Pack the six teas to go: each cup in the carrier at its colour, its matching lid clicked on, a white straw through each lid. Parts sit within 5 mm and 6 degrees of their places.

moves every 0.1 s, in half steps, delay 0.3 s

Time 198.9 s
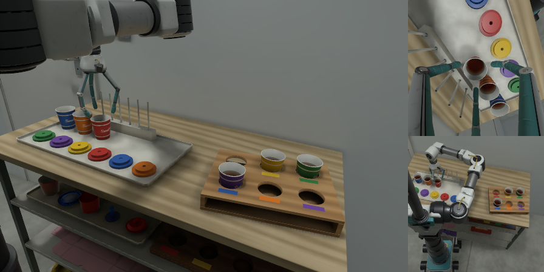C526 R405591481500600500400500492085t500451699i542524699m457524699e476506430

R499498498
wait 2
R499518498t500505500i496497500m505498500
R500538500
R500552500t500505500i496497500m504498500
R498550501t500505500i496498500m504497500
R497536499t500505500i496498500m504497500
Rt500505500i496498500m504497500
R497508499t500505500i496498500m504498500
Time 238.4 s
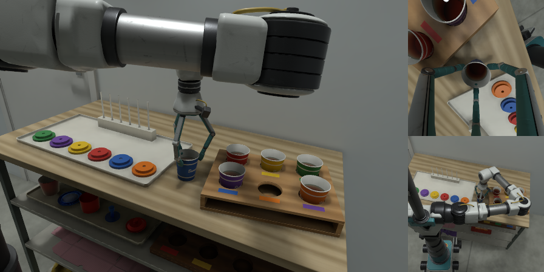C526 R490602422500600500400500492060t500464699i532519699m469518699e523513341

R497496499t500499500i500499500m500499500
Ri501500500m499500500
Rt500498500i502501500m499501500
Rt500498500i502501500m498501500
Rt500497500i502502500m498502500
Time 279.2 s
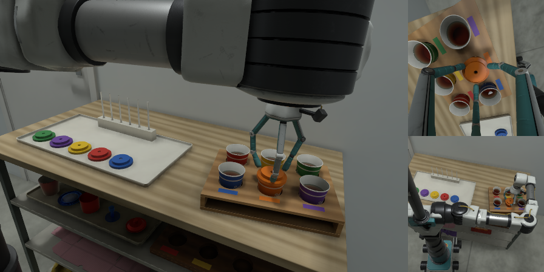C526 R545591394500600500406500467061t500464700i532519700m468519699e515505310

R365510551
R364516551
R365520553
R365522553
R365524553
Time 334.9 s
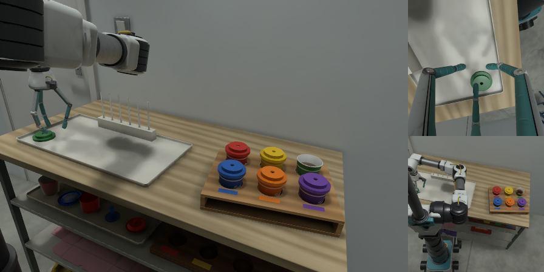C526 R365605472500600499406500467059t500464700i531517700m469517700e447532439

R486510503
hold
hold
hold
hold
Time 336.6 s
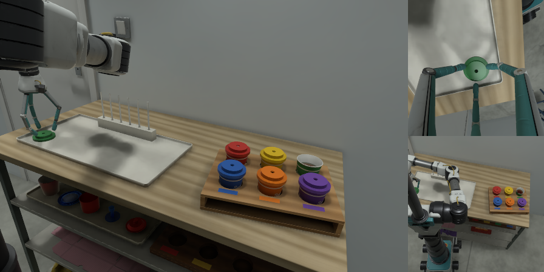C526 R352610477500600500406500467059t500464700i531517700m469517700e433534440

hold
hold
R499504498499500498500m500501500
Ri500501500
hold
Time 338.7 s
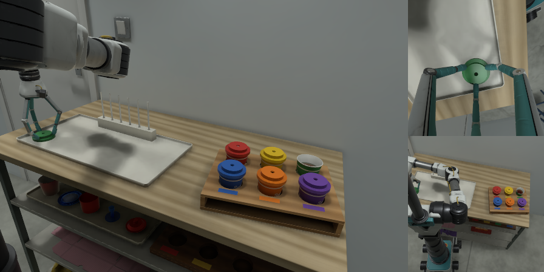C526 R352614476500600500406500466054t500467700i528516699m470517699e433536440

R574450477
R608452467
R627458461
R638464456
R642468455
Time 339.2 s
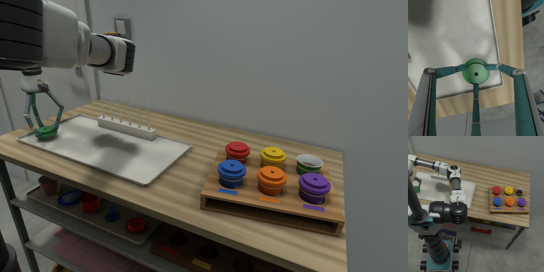C526 R357608475500600500406500467053t500467700i528516699m471517700e439533440

R643470456
R641472457
R641474457
R640474455
R643476456
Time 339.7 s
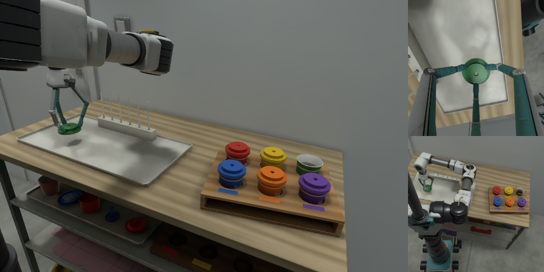C526 R385601468500600501406500466053t500467700i528516699m471517700e466530432

R643476456
R643476456
R641476457
R641478457
R642478455
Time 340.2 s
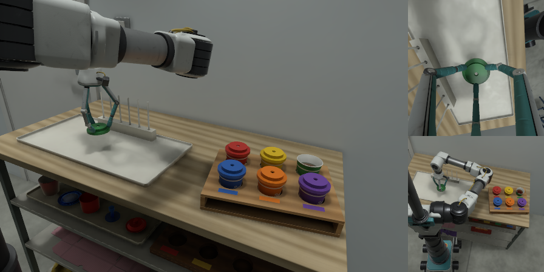C526 R414596460500600500406500466053t500467700i528516699m471517700e491527416

R642480455e578470373
R643480456
R641480457
R641480457
R643480456
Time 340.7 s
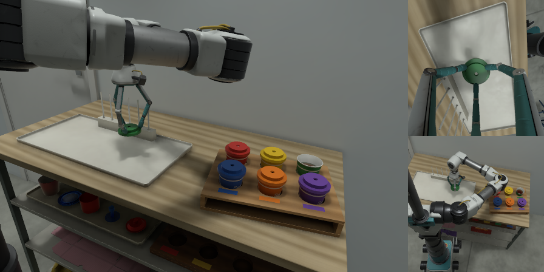C526 R443592452500600500406500466053t500467700i528516699m471517700e510522394

R643480456
R643478456
R643478456
R643480456
R643480456
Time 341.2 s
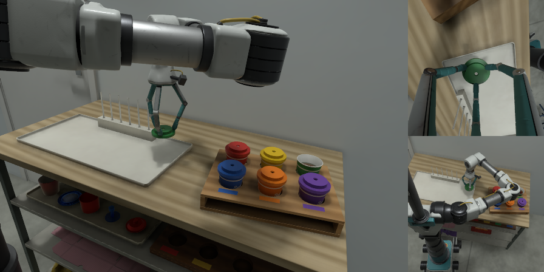C526 R472589444500600500406500466053t500467700i528516699m471517700e520517369

R643480456
R643480456
R643480456i497499499m504498499
R643480456
R643482456
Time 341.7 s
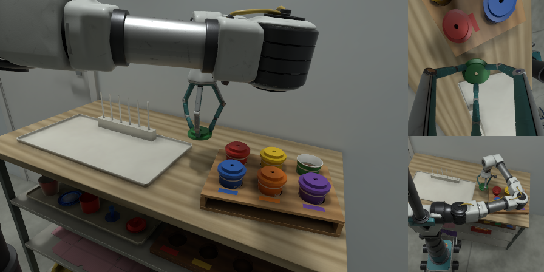C526 R501585436500600500406500466053t500467700i528516699m471517700e523513350

R643482456
R643482456
R643482456
R643484456
R643486456
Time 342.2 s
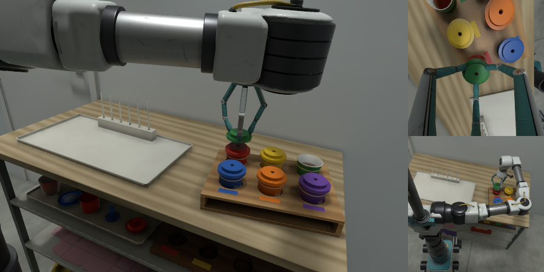C526 R530582428500600500406500466053t500467700i528516699m471517699e523511339

R638486456
R632490458
R611494465
R587500472e503500533
R554506481
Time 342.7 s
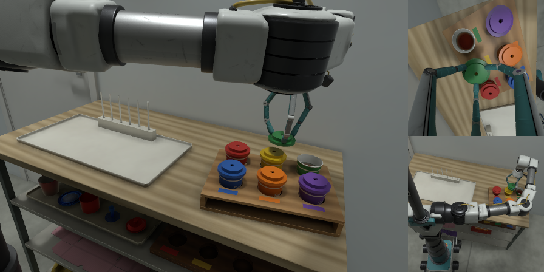C526 R557579421500600500406500466053t500467700i528516699m471517699e522510338

R526508490
R509506495
hold
hold
hold
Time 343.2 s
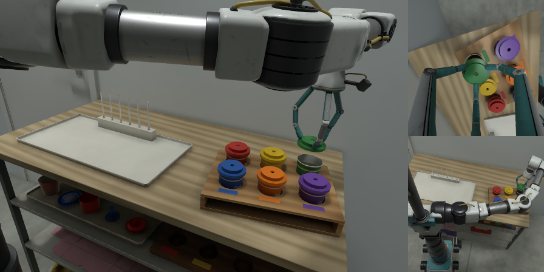C526 R577580415500600500406500466053t500467700i528516699m471517699e523510343

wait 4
R495496498
hold
R495494498
hold
hold
R499514498
R501532497
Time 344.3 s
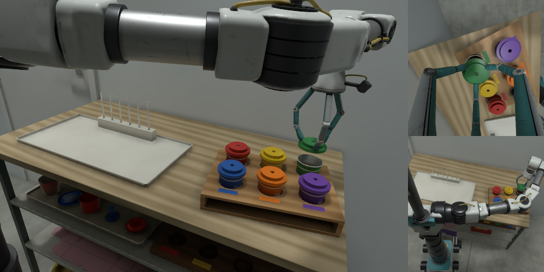C526 R577581415500600500406500466053t500467700i528516699m471517699e523510343

R503546496501500502500
R501550497
R500544500
R499538498
R497534499
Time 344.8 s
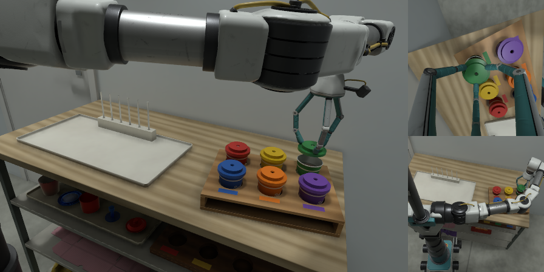C526 R578585415500600500406500466053t500467700i528516699m471517699e523511343

R496532497
R496530497
R496526497
R496526497
R497524499
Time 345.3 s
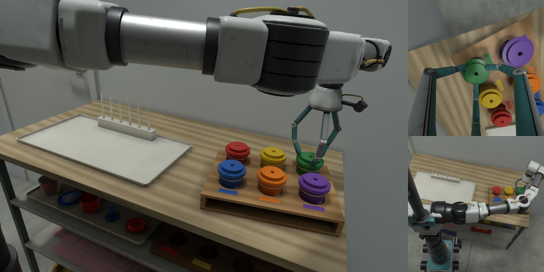C526 R578592415499600500406500466053t500467700i528516699m471517699e523513344

R497510499
R497498499
R497494499
hold
hold
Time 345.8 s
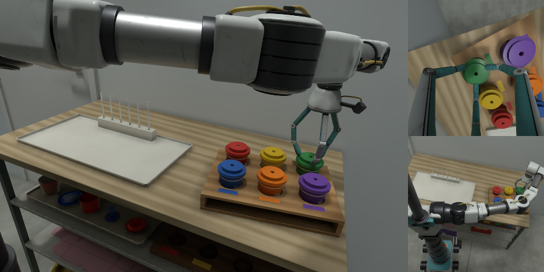C526 R578593415501600501406501467053t500467699i528515698m472516698e523513344

hold
Ri498499500m502498500
R496494497t500501500i499500500m501499500
Rt500499500i501500500m499500500
Ri501501500m499501500
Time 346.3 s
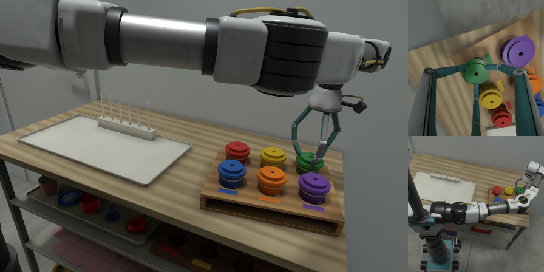C526 R578593415500600500406500467053t500468700i528516699m471517699e523513344

Rt500498500i502501500m498501500
Rt500497500i503502500m498502500
Rt500494500i505503500m495503500
Rm496502500
Rt500496500
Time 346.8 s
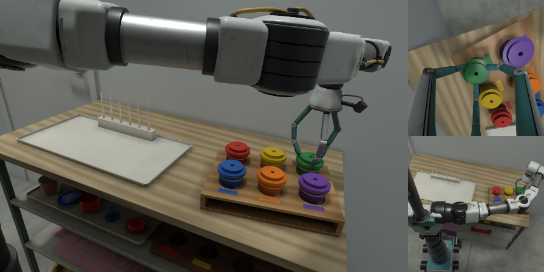C526 R578593415499600500406500466056t500466700i529517699m470518699e523513344

Ri502501501
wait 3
R493476499t500506500i495497500m504497500
R486456503t500511500i490494500m509494500
R458438519500502500500t500512500i489494500m510494500
R425436538t500512500i489494500m510494500
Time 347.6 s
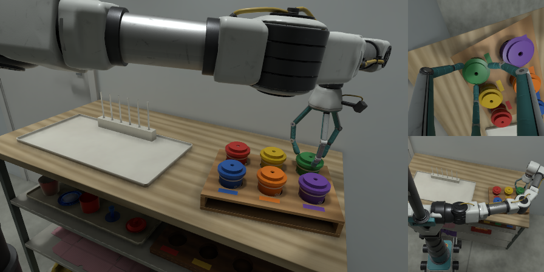C526 R578593415500600500406500466068t500460700i535520700m466520699e523513344

R395450554500504500500t500512500i489494500m510494500
R377466562t500511500i490494500m510494500
R368478567500506500500t500503499i496497499m504498499
R363486570500506500500t500508498i491494497m509495498
R361488571500506500500t500502500i499499500m502499500
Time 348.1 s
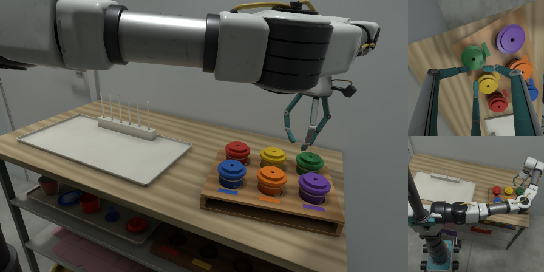C526 R571584419500600500406500467039t500475700i522513700m477513699e523511342

R361488571501506502500t500504499i496498499m504498499
R361488571501508502500t500498501i502502501m498501501
R363488570499508503500m499501501
R364488572498508501500i502501501e497510564
R364488572500508500500
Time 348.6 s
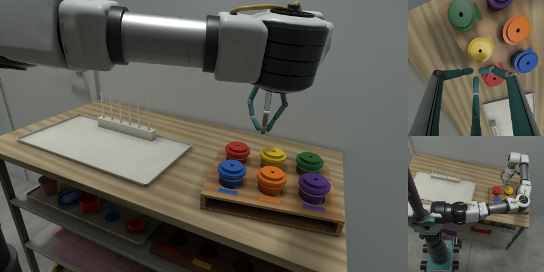C526 R543581434501600500404501471016t500486699i512507699m487507698e523512346

R363488570500508500500
R363488570500508500500
R363488570501508502500
R363488570501508502500
R363488570500508500500
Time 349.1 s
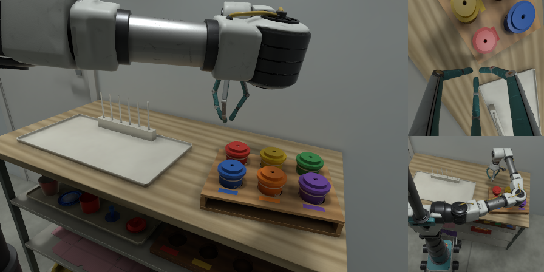C526 R516579448500600500403500477019t500484699i514508699m486508699e522514359

R363490570500508500500
R361490571500508500500
R364488572500508500500e454506606
R363488570500508500500e449500605
R363490570500508500500e442502604
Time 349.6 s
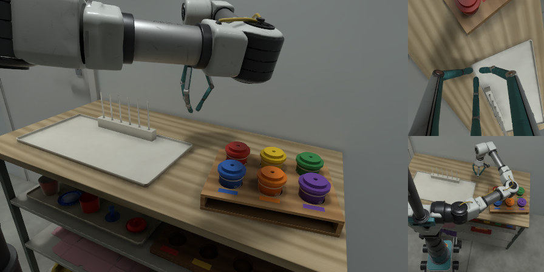C526 R489577462500600500402500482019t500484699i514508699m486508699e517517379

R365496569
R372510565500506500500
R406532549502506499500
R442552528503506501500
R474550510503506501500
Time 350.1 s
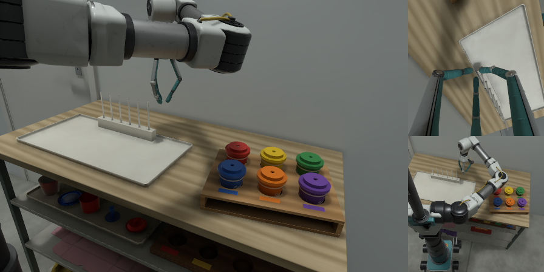C526 R462576476500600499401500488019t500484699i514508699m486508699e505518401

R491536500
R497518499
hold
hold
hold
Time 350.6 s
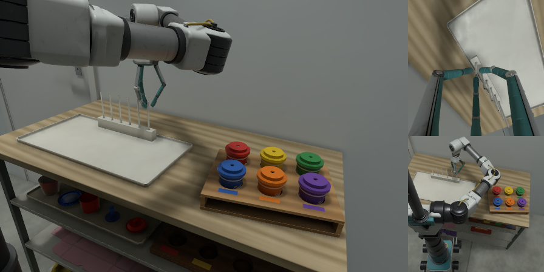C526 R450584483500600500400500492019t500484699i514508699m486508699e498522409

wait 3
Rt500502501i498499501m502499501
hold
hold
Rt500504500i497498500m503498500
Ri496498499m504498499
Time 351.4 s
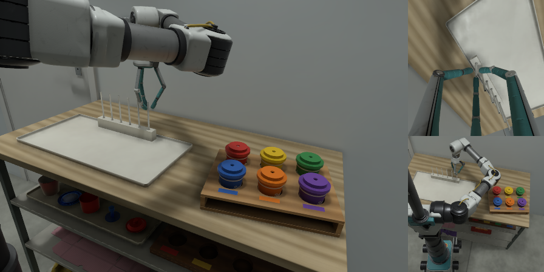C526 R450585483500600500400500492017t500485700i513507700m487508700e499523409

Rt500504499m504498499
hold
Ri499499500m501499500
Rt500501500
hold
hold
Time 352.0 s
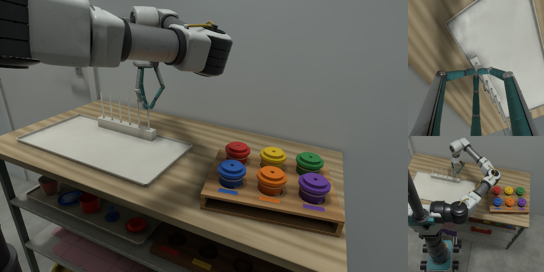C526 R450585483500600500400500492006t500491699i508505699m492505699e499523409

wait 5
R497480499
R499456498
R503422494
R512400484
R538400465
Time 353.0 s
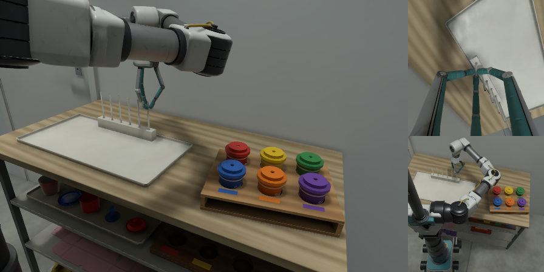C526 R450585483500600500400500492005t500491700i508504700m492505700e499523409

R564412443e548446443
R589432425e563450416
R599448415e566460401
R603460410
R605468409
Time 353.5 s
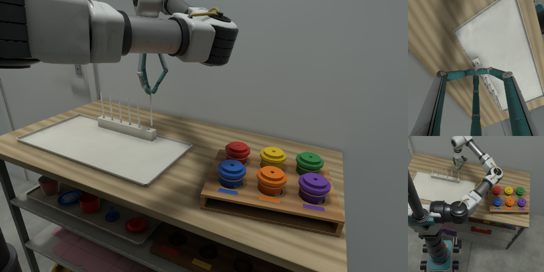C526 R455568479500600501400500492005t500491700i508504700m492505700e502515406

R607470410
R607474408
R607478408
R607480408
R608480407
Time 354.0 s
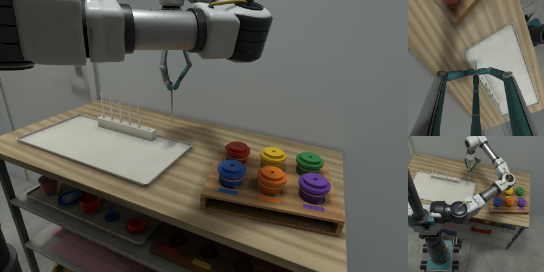C526 R474560464500600501400500492005t500491700i508504700m492505700e515509385

R608482407
R608482407
R608484407
R608486407
R608486407
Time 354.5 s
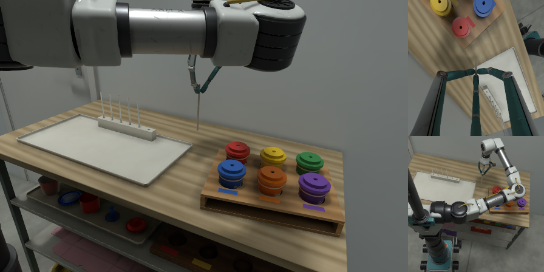C526 R498556444500600501400500492005t500491700i508504700m492505700e522508362

R608486407
R608488407
R608488407
R608490407
R608490407
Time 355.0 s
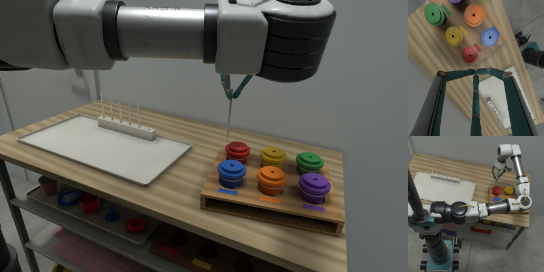C526 R521554426500600501400500492005t500491700i508504700m492505700e523507341

R608492407
R608494407
R609496409
R607500410
R602506413
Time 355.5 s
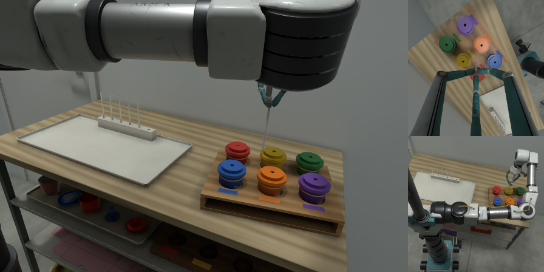C526 R544552408500600501400500492005t500491700i508504700m492505700e520505325

R586512424
R567518439
R540518461
R519516480
hold
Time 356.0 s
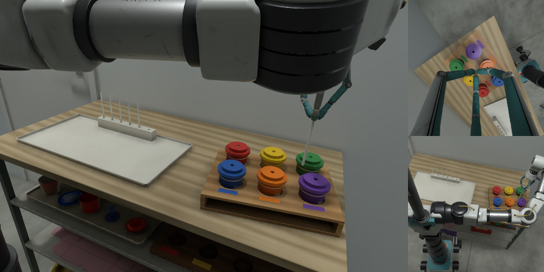C526 R565553391499600501400499492005t500491700i508504700m492505700e518504318

hold
hold
R497498499
hold
hold
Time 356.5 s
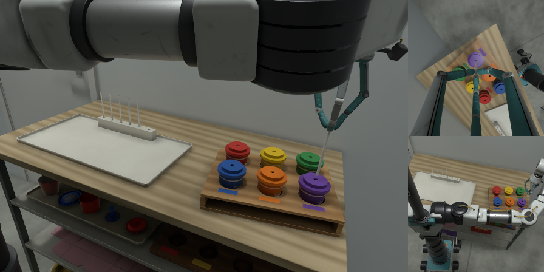C526 R571557387500600500400500492005t500491700i508504700m492505700e518503316

hold
R497500499
R498504501
R498506501e504510507
R497508502
R496508500
R496510500
R496518497
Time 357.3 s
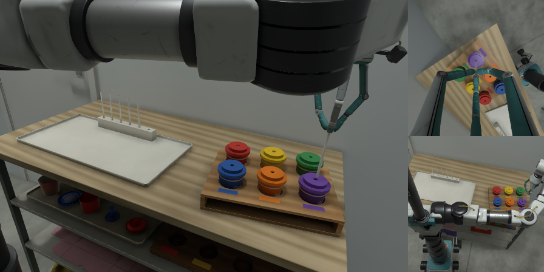C526 R571558387500600500400500492005t500491700i508504700m492505700e518504316

R496528497
R496548497
R497568499
R497582499
R497584499
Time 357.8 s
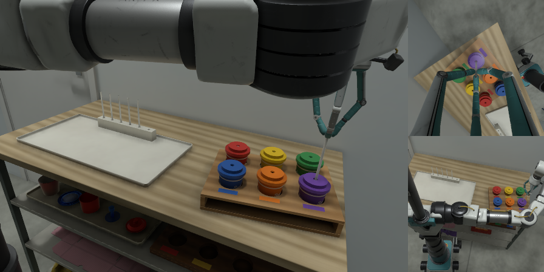C526 R571562387500600500400500492005t500491700i508504700m492505700e518504316

R496570497
R496552497
R496532497
R497518499
R497508499
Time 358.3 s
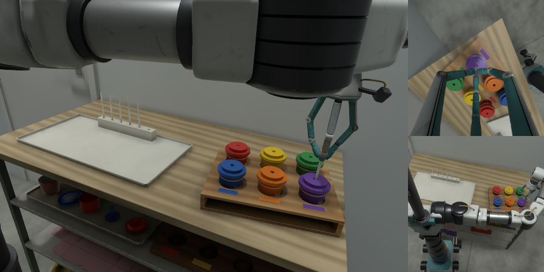C526 R571576387500600500400500492005t500491700i508504700m492505700e517504315

hold
hold
hold
R496494497t500497500i502501500m498501500
Rt500493500i506504500m494503500
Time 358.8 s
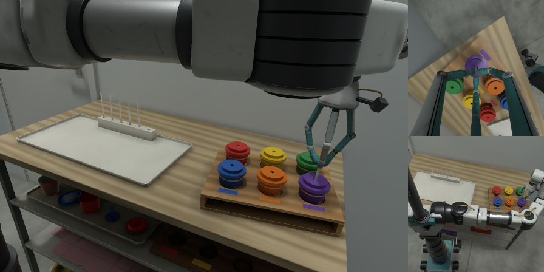C526 R571581387500600500400500492005t500491700i508504700m492505700e517504314

hold
hold
R497496499
hold
hold
hold
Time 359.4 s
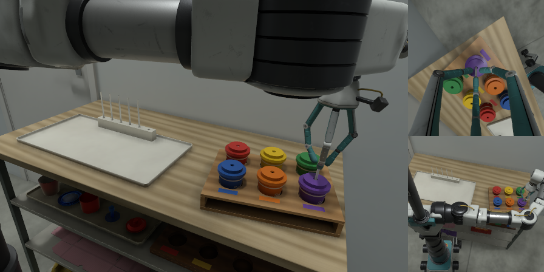C526 R571581387500600500400500492019t500484700i514508700m486508700e517504314

R497476499
R492454502
R475430516
R449420536
R420436559
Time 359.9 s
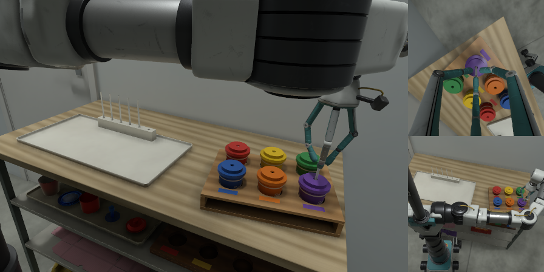C526 R571579387500600500400500492019t500484700i514508700m486508700e517504314

R398460576
R385484585
R379498591
R377502592
R376504593
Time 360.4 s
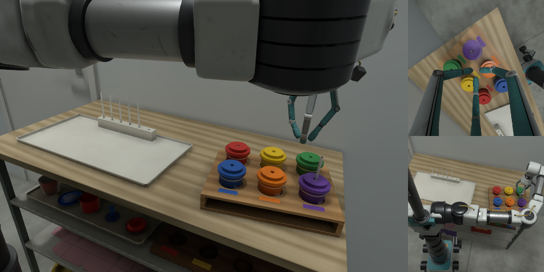C526 R561568395501600501400501492019t500484700i514508700m486508700e518504316

R377504592
R377504592
R377504592
R375504591e515516583
R376504593e512514594
